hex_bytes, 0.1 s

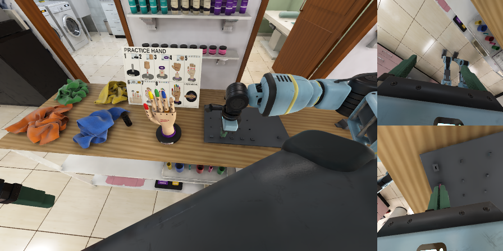R 158 469 332, 0 100 0, 9 0 100, 3. L -329 281 14, 0 100 0, 91 0 41, 110. Base. Head -24 51. Camera 1313, 0 78 63, 100 0 0

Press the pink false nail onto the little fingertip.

800800800800800800FFF800800800800800800000800800800800800
